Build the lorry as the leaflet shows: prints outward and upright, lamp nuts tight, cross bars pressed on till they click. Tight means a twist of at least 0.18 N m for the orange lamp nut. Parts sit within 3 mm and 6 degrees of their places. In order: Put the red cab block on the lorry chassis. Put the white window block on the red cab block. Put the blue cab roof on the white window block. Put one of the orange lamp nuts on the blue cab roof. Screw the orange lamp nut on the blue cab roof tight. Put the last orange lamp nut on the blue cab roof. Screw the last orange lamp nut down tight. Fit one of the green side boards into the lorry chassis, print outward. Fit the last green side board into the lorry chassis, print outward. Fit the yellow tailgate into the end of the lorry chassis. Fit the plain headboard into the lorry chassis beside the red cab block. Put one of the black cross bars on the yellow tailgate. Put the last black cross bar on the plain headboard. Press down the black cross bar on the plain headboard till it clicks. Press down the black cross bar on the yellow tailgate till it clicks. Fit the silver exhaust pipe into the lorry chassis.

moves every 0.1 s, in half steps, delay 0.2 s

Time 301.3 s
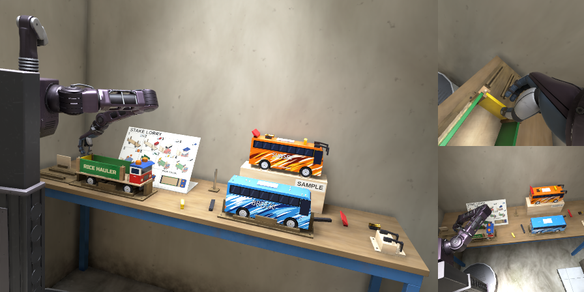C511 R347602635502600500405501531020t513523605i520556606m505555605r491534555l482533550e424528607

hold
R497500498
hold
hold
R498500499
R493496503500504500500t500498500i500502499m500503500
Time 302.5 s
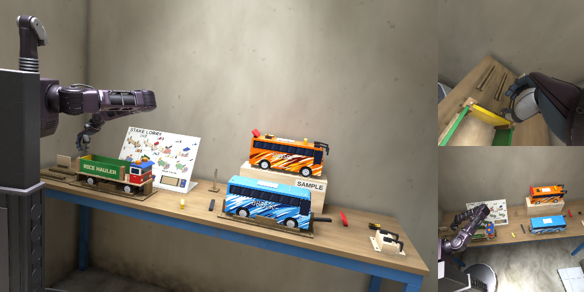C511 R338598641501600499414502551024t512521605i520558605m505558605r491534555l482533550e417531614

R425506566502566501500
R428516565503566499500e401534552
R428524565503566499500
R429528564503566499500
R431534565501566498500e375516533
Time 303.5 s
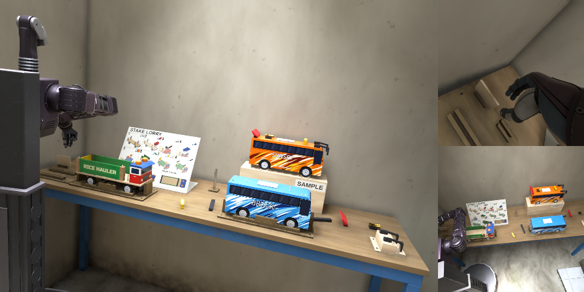C511 R303607675500600499508501600024t512521605i520558605m505558605r491534555l482533550e362546633

R487534513501516498500e457530486
R498522503
R501510498
hold
hold
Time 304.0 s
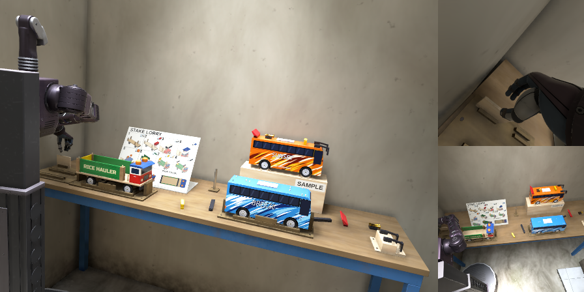C511 R298615681501600499527500596024t512521605i520558605m505558605r491534555l482533550e351553630

hold
hold
R502508497502500501500
R502518494e503520495
R503534492e503534488
R503544492e500538486
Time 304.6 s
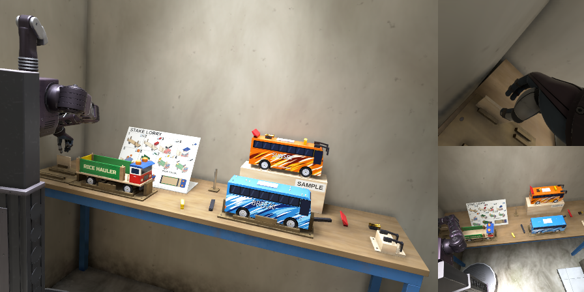C511 R298617680500600500527500596024t512521605i520558605m505558605r491534555l482533550e352555630

R502548494e495540482
R499542497e490538482
R499532497
R499520497
R498510499
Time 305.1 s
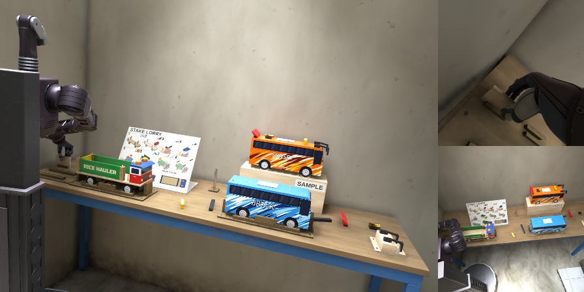C511 R299628680500600500527500596024t512521605i520558605m505558605r491534555l482533550e350564626

hold
hold
Rt500506500i500496500m500495500
hold
Ri500496500m500495500
Rt500505500i500496500m500495500
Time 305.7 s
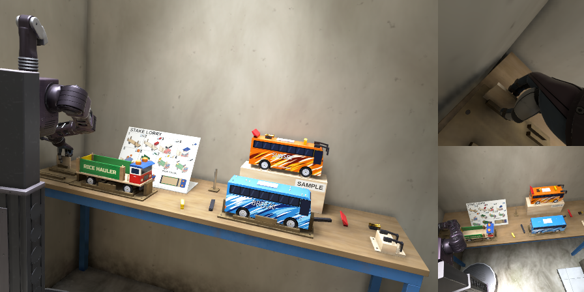C511 R298629680500600500527500596020t512523605i520556605m505556605r491534555l482533550e349564625

Rt500504500i500496500m500495500
Rt500504500i500496500m500495500
Rt500505500i500495500m500495500
Rt500505500i500495500m500495500
Ri500495500m500494500
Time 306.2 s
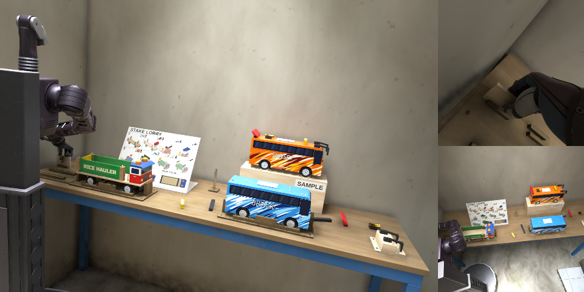C511 R298629680500600500527500596007t513530605i520550605m505548605r491534555l482533550e349564625

Rt500500499i500495500m500500499
Rt500506498i499499499m500497498
Rt501512496i499498498m499496497r500500498l500500498
Rl501500498
Ri499497499r500500498
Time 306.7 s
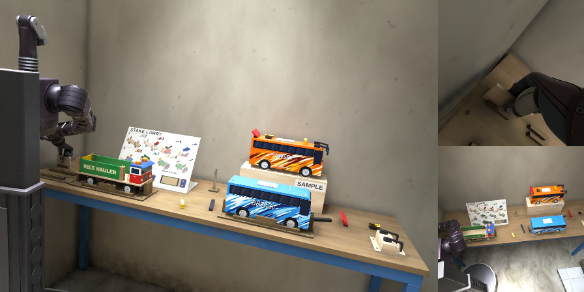C511 R298629680500600500527500596003t512531605i520547605m506546605r491534555l482533549e349564625

Rt501509497i499496499m500495498r500500498l501501498
Rr500500498
Rr500500498l500500498
hold
R499492497r500500498l500500498
R499480497
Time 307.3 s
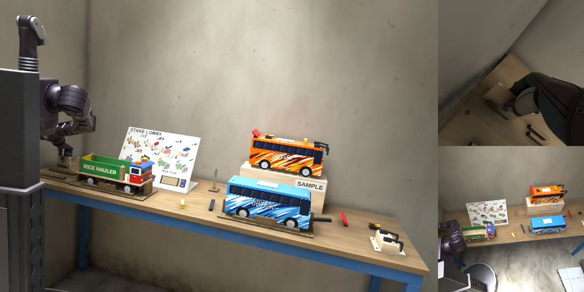C511 R298629680500600500527500596002t513532605i520547605m505547606r492534551l482534546e349564625

R501466498500498500500
R504452498r500501498l500501499
R519442493500488500500
R543436483500472500500e590442531
R568434473499456497500e618414532
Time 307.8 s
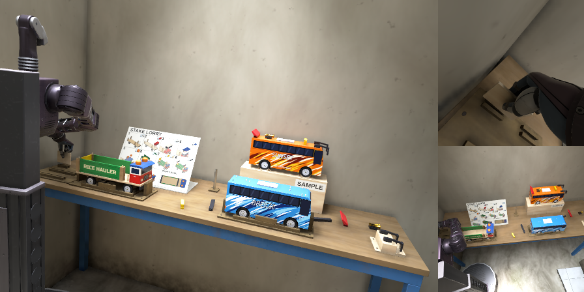C511 R300620679500600500524500597002t513532605i520547605m506547606r492535549l482535544e355560628

R586432463498448496500e637412518
R591432460498444496500r500501499l500500499e640424499
R591432457498442496500e636432482
R588432457499440497500e630444466
R588434457499440497500e628450450
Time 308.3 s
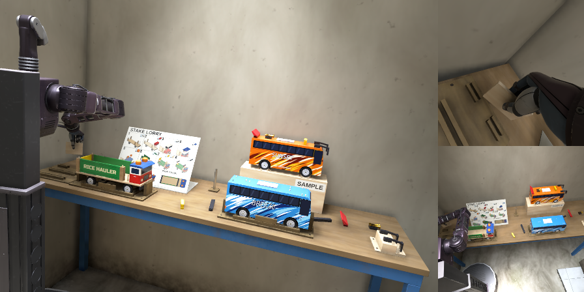C511 R322601670503600501476500597002t513532605i520547605m506547606r492536548l482535543e387541630

R588436457501440496500e617444443
R582438459501444496500
R570446462499450497500
R558454471501458498500
R543468478501470498500
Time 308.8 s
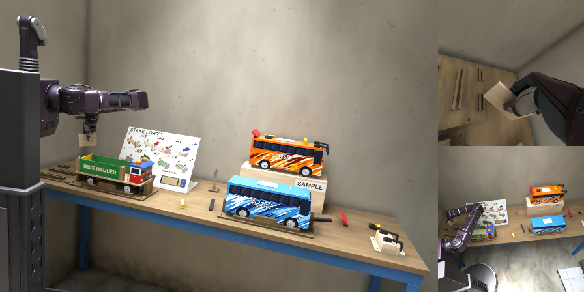C511 R341588661504600504437500578002t513532605i520547605m506547606r492536548l482535543e414528616

R527480484500480500500
R513488492498488499500
hold
hold
R498500499
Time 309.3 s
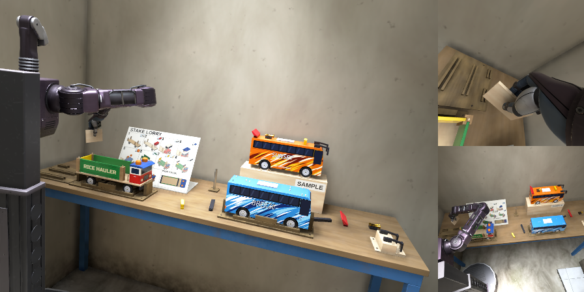C511 R348583658504600505425500566002t513532605i520547605m506547606r492536548l482535543e421525610

hold
B500499500
B495494500
B486484500
B475472501
R505496489 B467462501
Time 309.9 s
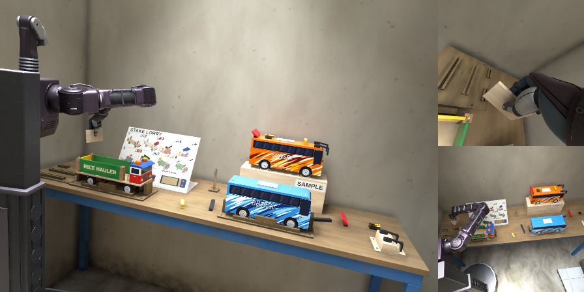C511 R349583656505600504425501566002t513532605i520547605m506547606r492536548l482535543e424525607

B462455501
B461454500
B462456500
R493500503500500500500 B467462501
B475471501
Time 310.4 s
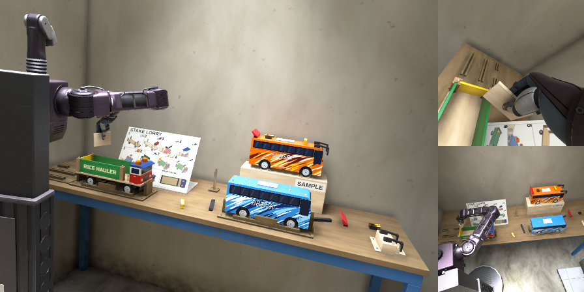C511 R369583637504600505425500566002t513532605i520547605m506547606r492536548l482535543e444525587

B485483500
hold
hold
hold
hold
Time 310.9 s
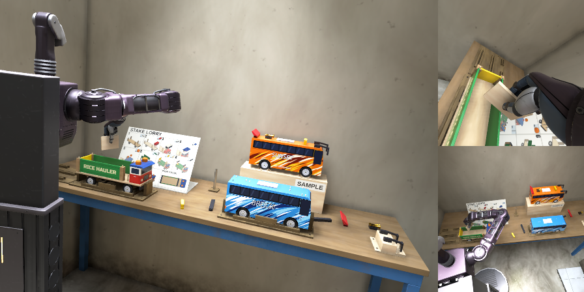C511 R377583628504600505425500566002t513532605i520547605m506547606r492536548l482535543e451525580

hold
hold
hold
R496500499
hold
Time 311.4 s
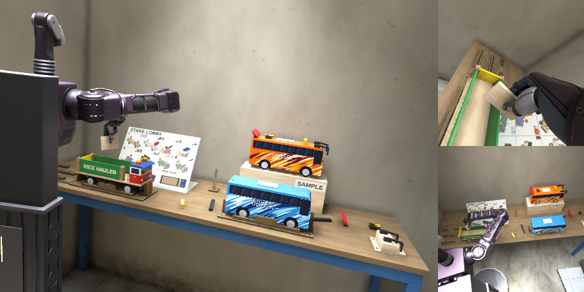C511 R378583628504600505425500566002t513532605i520547605m506547606r492536548l482535543e451525580

hold
R512500493500494500500
R525500488503484499500t500508497i499495498
R553502478506470499500
R576504469507460500500
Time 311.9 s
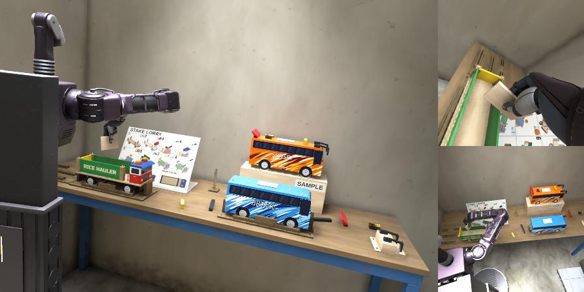C511 R379583627504600505423500564002t513532605i520547605m506547606r492536548l482535543e453525578

R592508462508452498500
R593512461510450499500
R574522465510456499500
R548530474508470498500
R522530488504484498500
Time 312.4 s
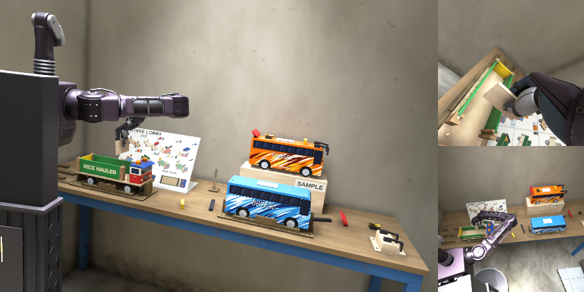C511 R401586618501599514405496530002t512532605i520547605m505546606r492536548l482535543e466529559

R505524496
R498514499
hold
R498500499
hold
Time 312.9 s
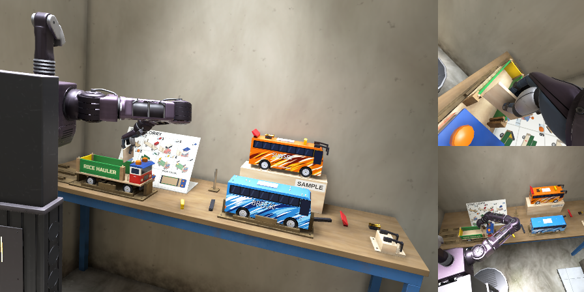C511 R404591617500599516403497523002t512532605i520547605m505546606r492536548l482535543e466532557

hold
hold
hold
R497498501
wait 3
R497504501
R497510501502502501500
R496512502i500497499
R497510501502502501500
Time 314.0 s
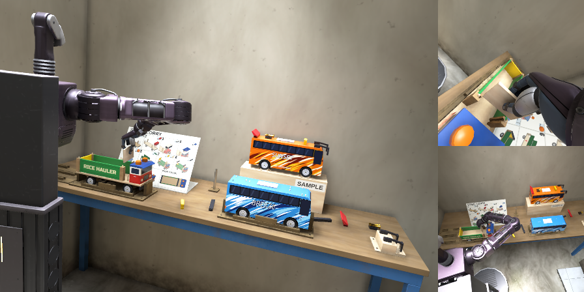C511 R404592617500599516403497523002t512532605i520547605m505546606r492536548l482535543e466532557

R497506501
R498502499
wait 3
R501502498501502498500
R502506497499504497500
R501506498499504497500
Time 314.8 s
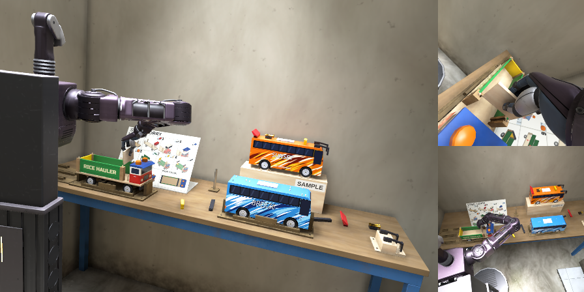C511 R404593618500599517403496524002t512532605i520547605m505546606r492536548l482535543e466533557

R498506499500504500500
R496506499500504500500
R496506499500504500500
R497504498
R498506496
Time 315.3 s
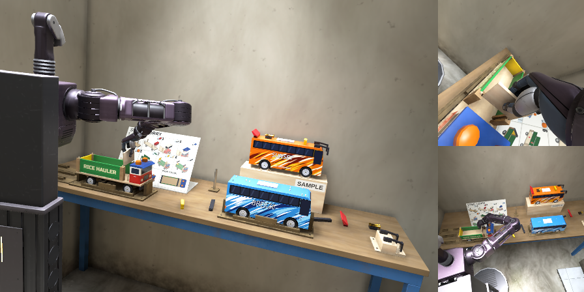C511 R404595618501599517404497528002t512532605i520547605m505546606r492536548l482535543e466533557

R499506497497500501500
R498504499493500503500
R498502503491498503500
R498502503492496502500
R498502503492496502500e493496514
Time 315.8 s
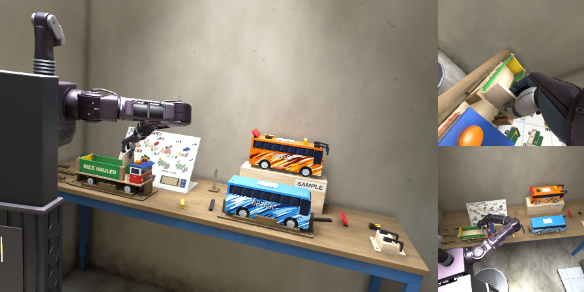C511 R404597617500599513404496528002t512532605i520547605m505546606r492536548l482535543e466534558

R498502503492496502500
R499504504489498502500
R499506504491500503500
R498506503
R497508501497500501500
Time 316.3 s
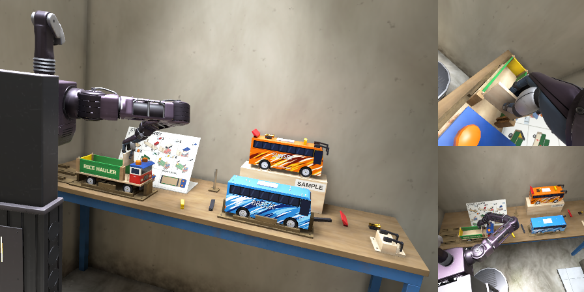C511 R404598618497600505404496526002t512532605i520547605m505546606r492536548l482535543e464534562

hold
hold
hold
hold
R500510500t502509498i499496499
R500522500
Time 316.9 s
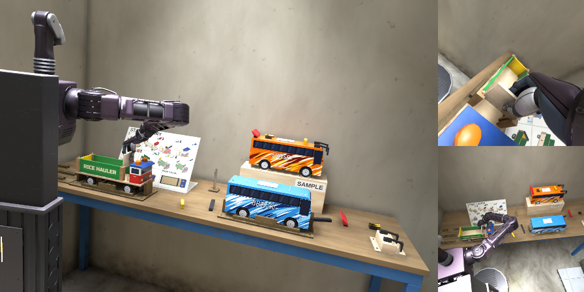C511 R404599619497600503404496526002t512532605i520547605m505546606r492536548l482535543e464534562

R498534499
R498542499
R497546501
R497542501
R498532499
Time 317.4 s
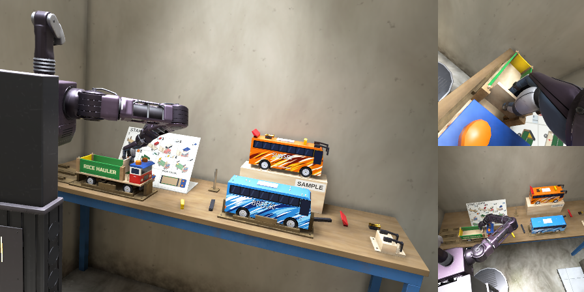C511 R404609619497600503403496526002t513532605i520547605m506546606r492536548l482535543e463538564

R498520499
R498512499
R498508499
R498504499
hold
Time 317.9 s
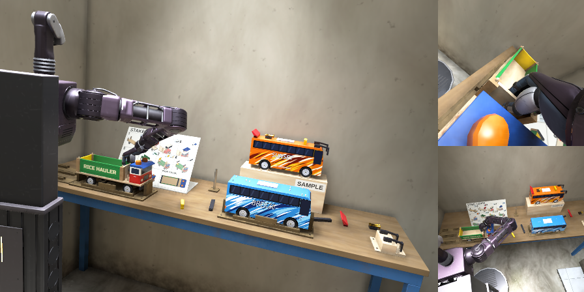C511 R404613619497600503404496526002t513532605i520547605m506546606r492536548l482535543e462541565

hold
Rt500505499i499498499m500497499
Rt501500500i500499500m500499500
Rt500498500i500502500m500502500
Rt500496500i500504500m500504500
Rt500491499i501510499m500510499r500500501l500500501
Ri500508500m500508499r500499504l500499503
Rt500495499i500505500r500499503
Rm500501500r500497504l501499504
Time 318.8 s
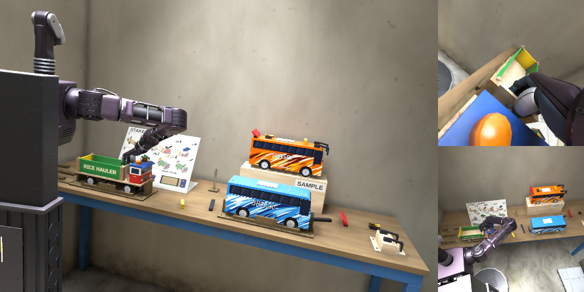C511 R404613619497600503404496526018t513524605i521555605m506555605r492535549l481534544e462541565

R498492499i499499500r500498503l500500503
R498480499t499499500e505486496
R498466499r500500502e507480493
R498452499r500501502l501499502e509476489
R498450499r500501502e507474493
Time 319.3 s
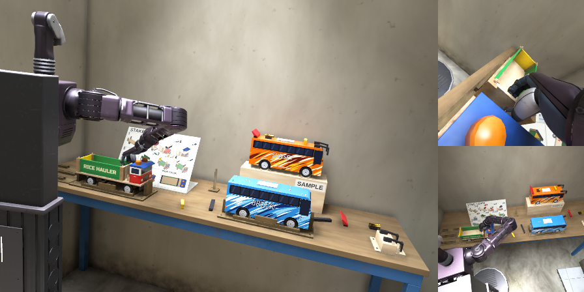C511 R404609619497600503404496526020t512523604i520555605m506556605r492533554l481534548e462539564

R497462498e507486490
R498478499e504490493
R498492499e501494498
Re501500498
hold
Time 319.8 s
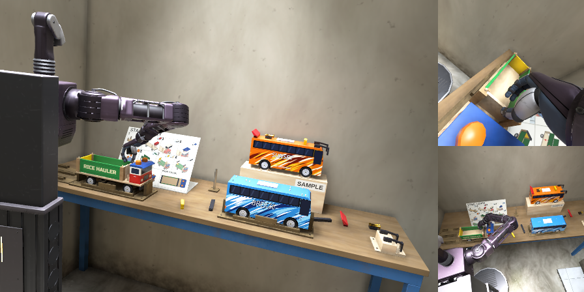C511 R404602619497600503404496526020t512523604i520555605m506556605r492534555l482533550e464535563

hold
hold
R494484501501504498500t500494500i500507500m500506500
R494466508499510497500t500492500i500508500m500508500
R503444528498518499500
R515434550498524499500
